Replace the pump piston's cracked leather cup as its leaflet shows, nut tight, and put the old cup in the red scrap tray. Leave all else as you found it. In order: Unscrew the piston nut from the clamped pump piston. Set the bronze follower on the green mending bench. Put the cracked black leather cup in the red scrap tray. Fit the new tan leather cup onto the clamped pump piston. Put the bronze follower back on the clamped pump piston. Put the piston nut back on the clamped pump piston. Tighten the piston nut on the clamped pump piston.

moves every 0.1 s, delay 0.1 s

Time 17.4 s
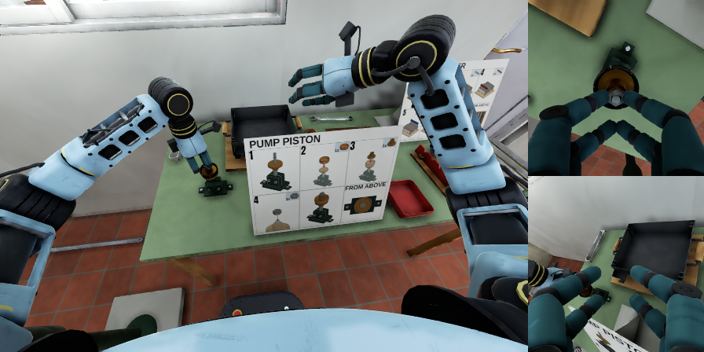C552 R520560353437558552578544545030t519477631i519523631m481523631r481477631e599578287 L451609338500600501572500431012t518514630i519486631m481494627r481507627e400571283

L511501494500423500500e504499503
L512501496500423500500e507502504
L511501499500426499500t500494498i500509497m500503499r500497499
L509501500500442499500t500498500i500503499m500501500r500499500
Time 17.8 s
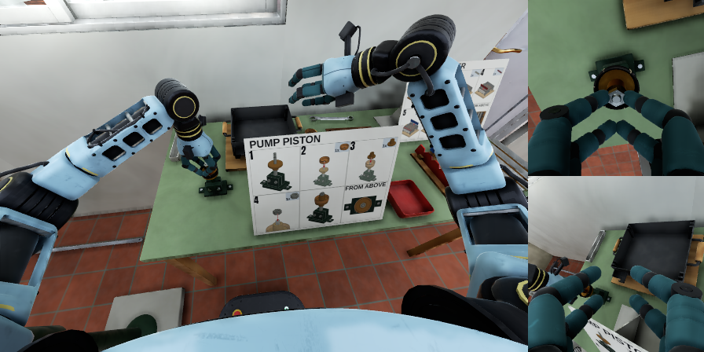C552 R520560353437558552578544545030t519477631i519523631m481523631r481477631e599578287 L454609337500600500599500511012t518514630i519486631m481494628r481507627e401571284

L506501500500461500500t500501500i500499500m500499500r500501500
L503501500500480500500t500503500i500497500m500497500r500503500
L501501499500491500500t500504500i500496500m500496500r500504500
hold
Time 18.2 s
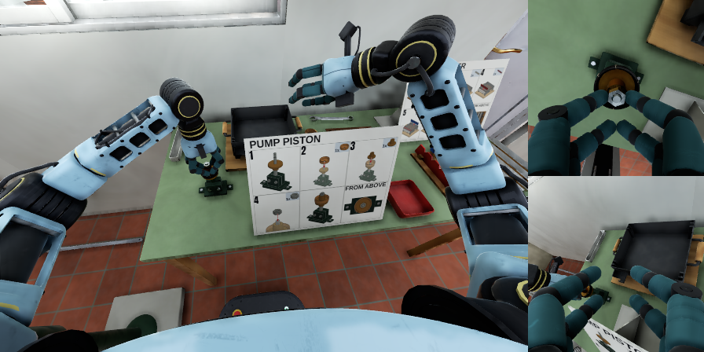C552 R520560353437558552578544545030t519477631i519523631m481523631r481477631e599578287 L456609337500600500590500544018t518518631i519483631m481491628r481510628e403572285

Lt500501500m500494501r500505501
Lt500501500i500498500m500493502r500506502
Lm500492502r500507502
L499501499500509500500m500494502r500506502
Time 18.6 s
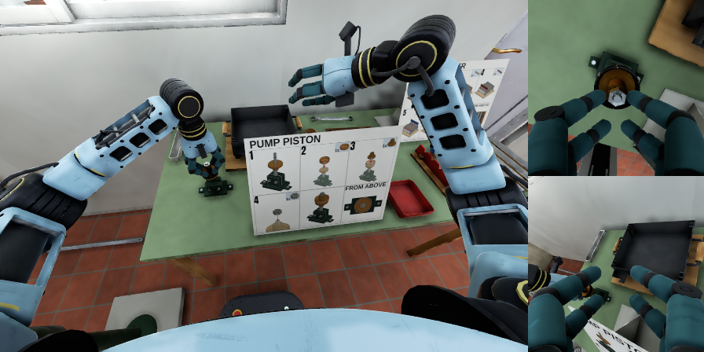C552 R520560353437558552578544545030t519477631i519523631m481523631r481477631e599578287 L456609337500600500589500545023t518519631i519481631m481485629r481516629e403572285

L497501498500523500500m500496501
L493500498500541500500m500497501
L491500498500556500500r500502501
L489500499500566500500
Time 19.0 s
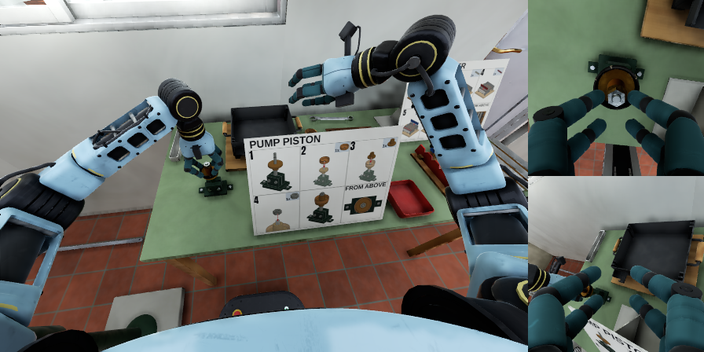C552 R520560353437558552578544545030t519477631i519523631m481523631r481477631e599578287 L454609337500600500600500508023t518520631i519480631m481481631r481519631e401572284

L489501501500570500500e492492497
L489500504500572500500e493490498
L490500506500573500500e495491499
L492500508500573500500e498491501
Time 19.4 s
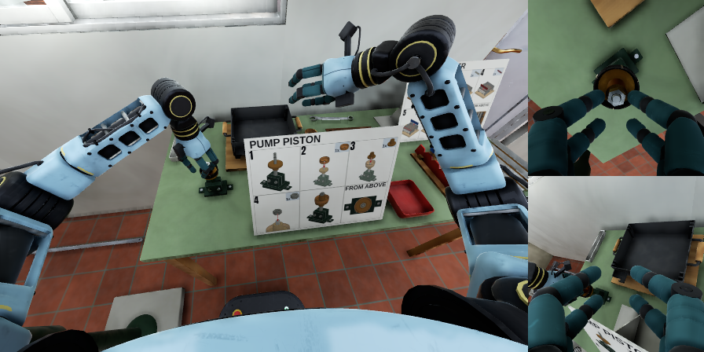C552 R520560353437558552578544545030t519477631i519523631m481523631r481477631e599578287 L451610338500600500574500433023t518520631i519480631m481480631r481520631e399569283

L494501509500573500500e501492503
L496501510500572500500e503493504
L499500511500572500500e505493505
L501500510500573500500e506493506
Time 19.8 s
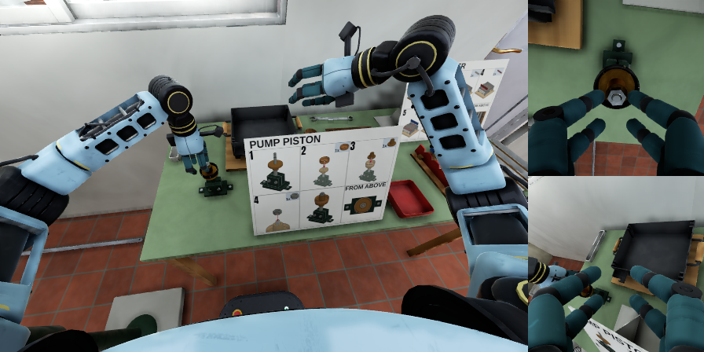C552 R520560353437558552578544545030t519477631i519523631m481523631r481477631e599578287 L449610342500600500500500400023t518520631i519480631m481480631r481520631e400566284

L503500510500573500500e507493506
L505500509500573500500e508495506
L508501508501573500500e509494507
L510500506501573500500
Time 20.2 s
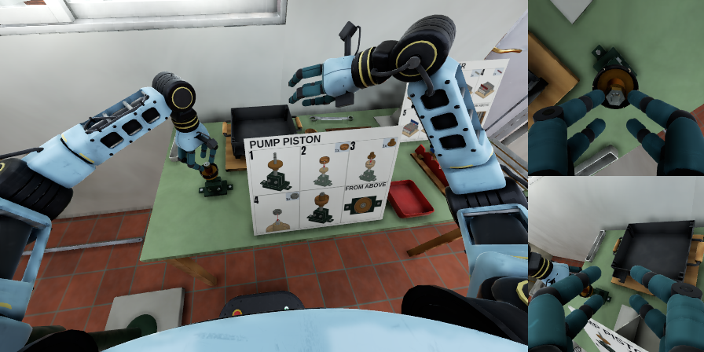C552 R520560353437558552578544545030t519477631i519523631m481523631r481477631e599578287 L451609345500600500426500433023t518520631i519480631m481480631r481520631e402564287

L510501504500572500500
L511501501500572500500
L511500499500572500500
L511500497500573500500
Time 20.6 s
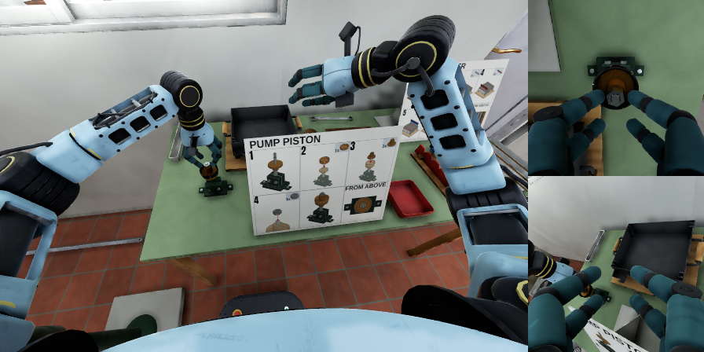C552 R520560353437558552578544545030t519477631i519523631m481523631r481477631e599578287 L454610346500600500400500499023t518520631i519480631m481480631r481520631e404563288

L511500495500573500500e503496502
L510501492500573500500e500494501
L508501491500572500500
L506501489500572500500
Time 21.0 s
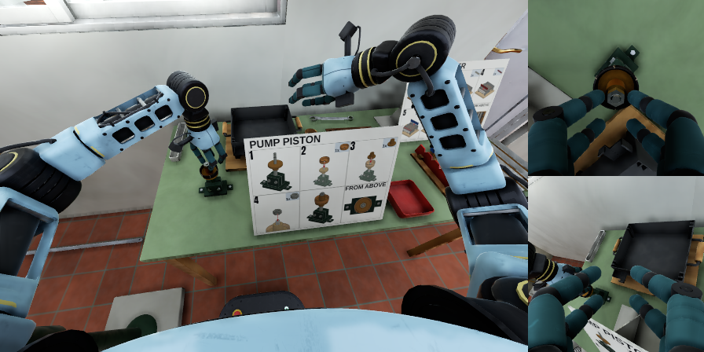C552 R520560353437558552578544545030t519477631i519523631m481523631r481477631e599578287 L457609345500600500433500574023t518520631i519480631m481480631r481520631e406562289

L504500488500572500500
L502500488500564500500t500495500i500504500m500504500r500495500
L500500491500547500500
L499501495500528500500i500504500m500504500r500495500
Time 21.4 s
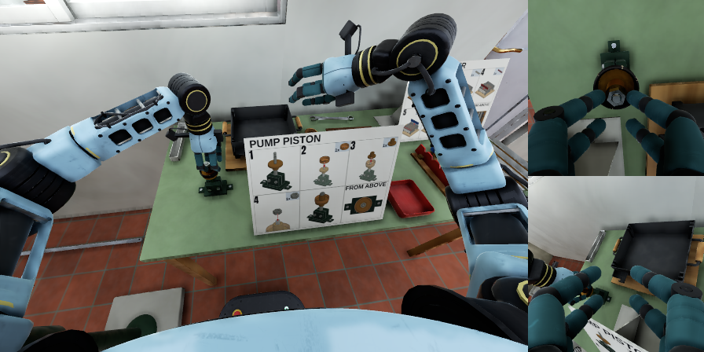C552 R520559353437558552578544545030t519477631i519523631m481523631r481477631e598578287 L459609341500600500510500599018t518516631i519483631m481482631r481517631e404561288

L499501497500513500500t500499500i500501500m500501500
Lt500497499i500505498m500505498r500494498
Lt500494497i500510496m500510496r500490496
Lt500492497i500511496m500511496r500489495
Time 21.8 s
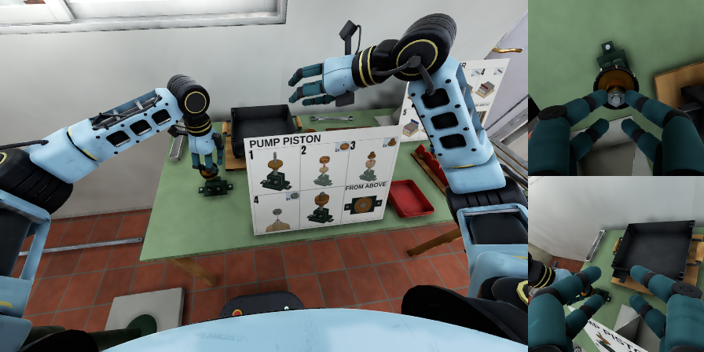C552 R520560353437558552578544545030t519477631i519523631m481523631r481477631e599578287 L458609340500600500522500598014t518515631i519485630m481487629r481511630e403561288

Lt500491497i500511496m500509497r500491496
L500500499500498500500r500495498
L500500501500485500500i500511496
L500500504500468500500e503497502
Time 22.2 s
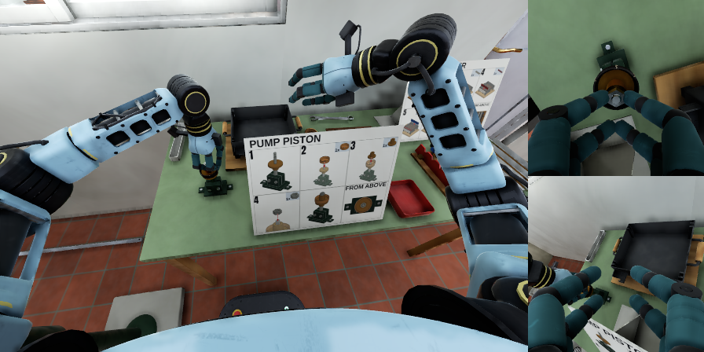C552 R520560353437558552578544545030t519477631i519523631m481523631r481477631e599578287 L458609341500600500518500598012t518514630i519486630m481493628r481506628e404561288

L499500507500450500500
L498500509500439500500
L496500509500432500500
L494501509500429500500
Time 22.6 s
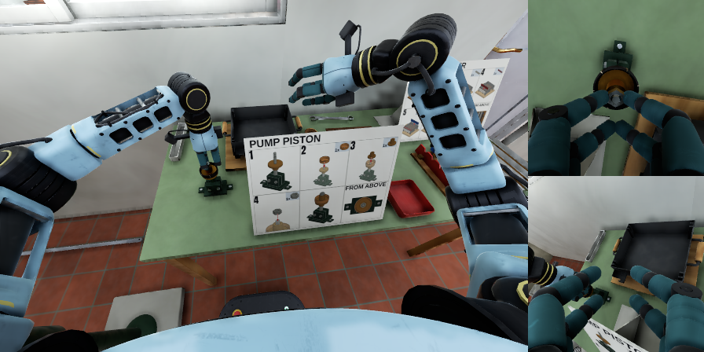C552 R520560353437558552578544545030t519477631i519523631m481523631r481477631e598578287 L458609343500600500466500594012t518514630i519485630m481493628r481506628e405561289

L492500507501428500500
L490500505501428500500e498500499
L489500503501428500500
L488500501500428500500
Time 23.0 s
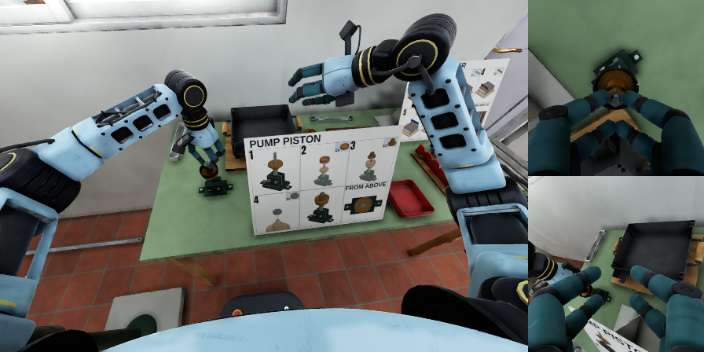C552 R520560353437558552578544545030t519477631i519523631m481523631r481477631e599578287 L455609346500600500404500529012t518514630i519485630m481493628r481506628e405562288

L488500499500428500500
L489500497500428500500
L489500494500428500500
L490500492500428500500e491503494
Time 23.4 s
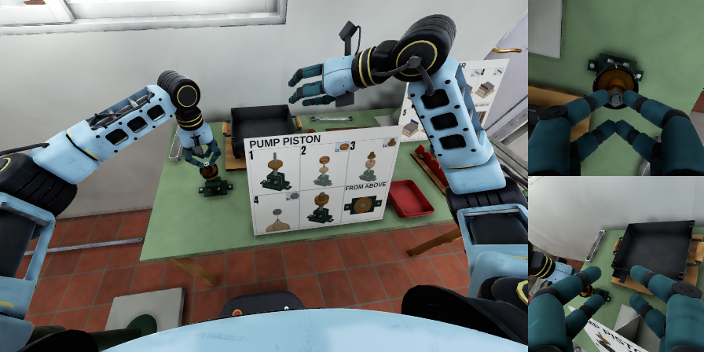C552 R520560353437558552578544545030t519477631i519523631m481523631r481477631e599578287 L452609346500600500409500458012t518514630i519485630m481493628r481506628e404563287

L492501491500428500500
L494500489500428500500
L496500488500428500500
L498500488500428500500
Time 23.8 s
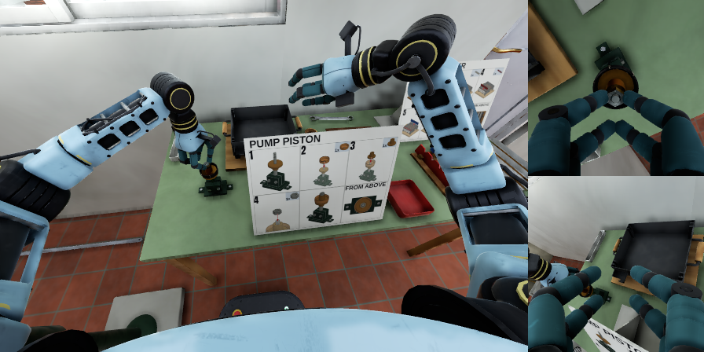C552 R520560353437558552578544545030t519477631i519523631m481523631r481477631e598578287 L449609343500600500469500405012t518514630i519485630m481493628r481506628e401565285

L500501488500428500500
L503500488500428500500e497506496
L505500489500428500500e499504498
L507500491500428500500e501504499
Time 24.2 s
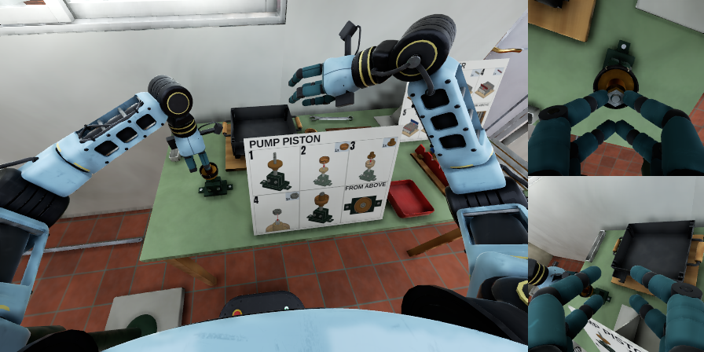C552 R520560353437558552578544545030t519477631i519523631m481523631r481477631e598578287 L450609339500600500558500419012t518514630i519485630m481493628r481506628e399568283

L509501492500428500500e504506501
L510501494500428500500e506507502
L511500496500428500500e508508503
L511500499500430500500t500494498i500509497m500503499r500497499e509507504
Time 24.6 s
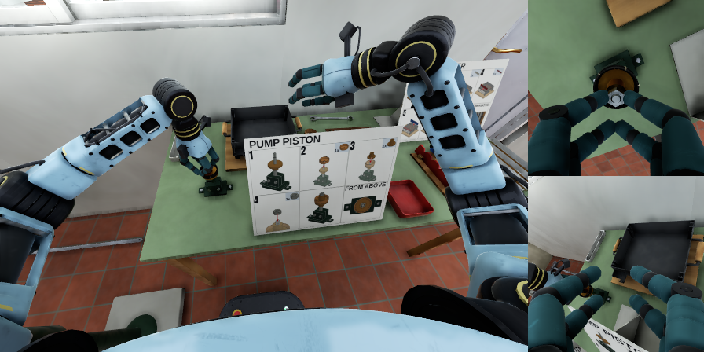C552 R520560353437558552578544545030t519477631i519523631m481523631r481477631e599578287 L453609337500600500599500487012t518514631i519486630m481493628r481506628e400570284

L508500500500445500500t500498499i500503499m500501500r500499500
L505501500500462500500t500501500i500499500m500499500r500501500
L502501499500480500500t500503500i500497500m500497500r500503500
L501501499t500504500i500495500m500495500r500505500
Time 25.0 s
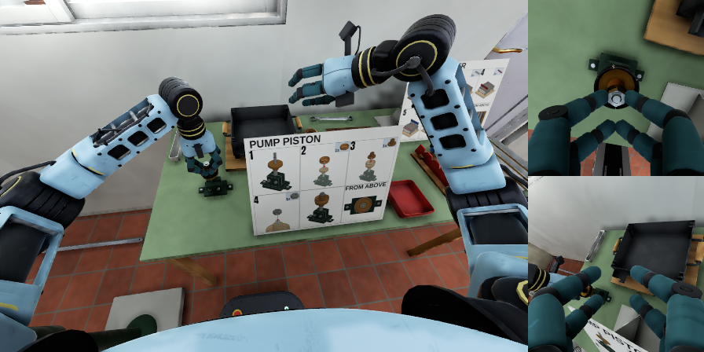C552 R520560353437558552578544545030t519477631i519523631m481523631r481477631e599578287 L456609337500600500592500538016t518516631i519484631m481492628r481507628e403572285

Li500496500m500496500r500504500
Li500499500
Li500499500m500495501r500506501
Lm500494502r500507502
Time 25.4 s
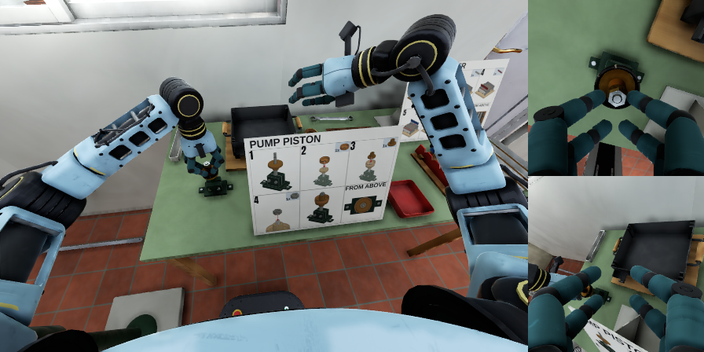C552 R520560353437558552578544545030t519477631i519523631m481523631r481477631e599578287 L456609337500600500591500540022t518519631i519481631m481487628r481512628e403572285

L499500498501508500500t500501500m500494502r500507502
L496500498500523500500m500495502r500505502
L493500498500541500500i500499500
L491501498500556500500r500502501
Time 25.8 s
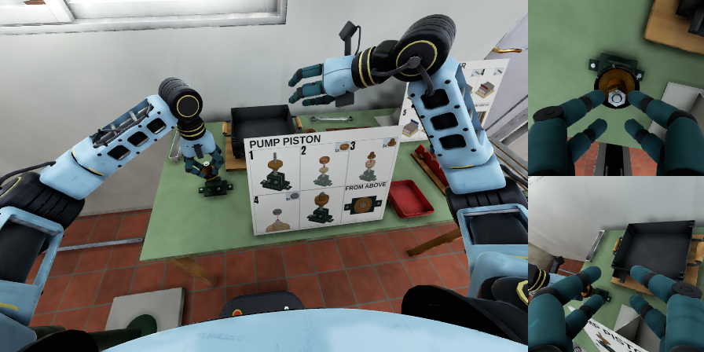C552 R520560353437558552578544545030t519477631i519523631m481523631r481477631e599578287 L455609337500600500596500527023t518520631i519481631m481482630r481518630e402572285

L489501500500566500500
L489501502500570499500e492491497
L490500504500572499500e493490498
L491500506500572500500e496490500
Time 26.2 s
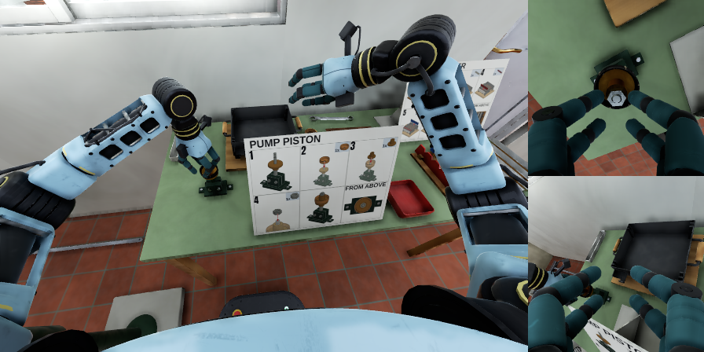C552 R520560353437558552578544545030t519477631i519523631m481523631r481477631e599578287 L451609338500600500584500446024t518520631i519480631m481481631r481520631e399569283

L493500508500573500500e499493501
L494501509500573500500e501492503
L496500510500573500500
L499500511500572500500
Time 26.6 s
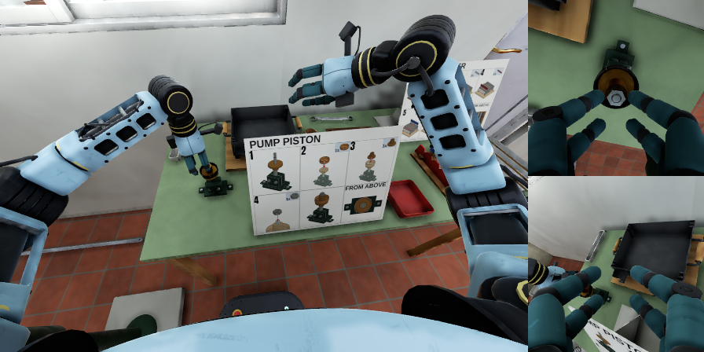C552 R520560353437558552578544545030t519477631i519523631m481523631r481477631e599578287 L449609341500600500516500401024t518520631i519480631m481480631r481520631e399566284

L502500511500573500500
L504500510500573500500
L506501509500573500500
L508501507501572500500e508494506
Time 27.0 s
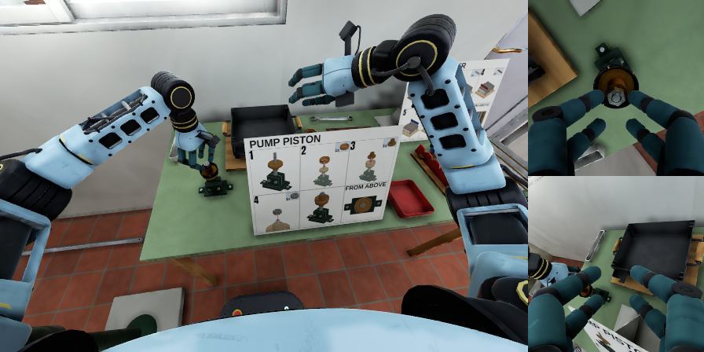C552 R520560353437558552578544545030t519477631i519523631m481523631r481477631e599578287 L450609344500600499446499416024t518520631i519480631m481480631r481520631e401565286

L509500505501572500500e507492506
L510500503501572500500
L511500501500573500500
L512500499500573500500
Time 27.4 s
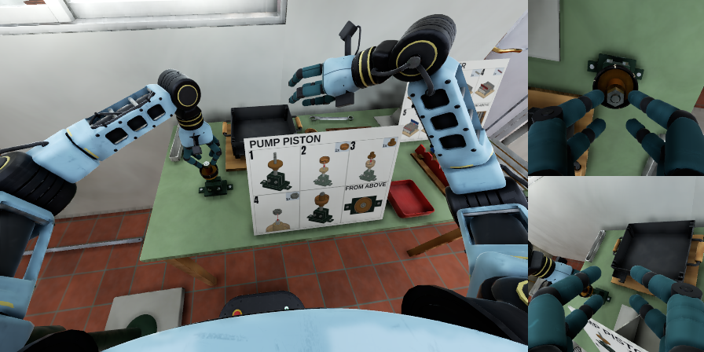C552 R520560353437558552578544545030t519477631i519523631m481523631r481477631e599578287 L453609346500600500400500493024t518520631i519480631m481480631r481520631e404562288

L511501496500573500500
L511501494500573500500
L509501492500572500500e501496501
L508500491500572500500e499494500
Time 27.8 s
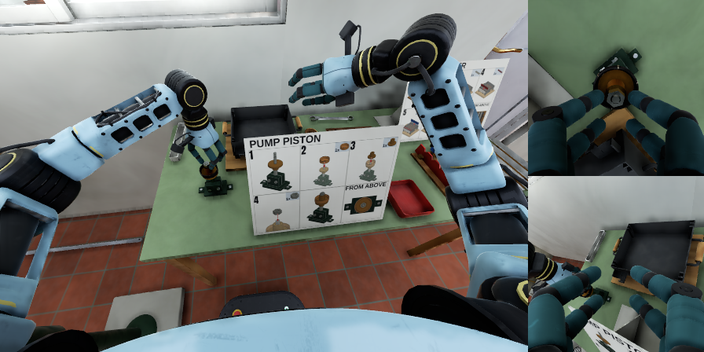C552 R520560353437558552578544545030t519477631i519523631m481523631r481477631e599578287 L457609345500600500428500570024t518520631i519480631m481480631r481520631e406562289

L505500489500572500500
L503500488500573500500
L501501488500563500500t500496500i500504500m500504500r500495500
L500501491500547500500
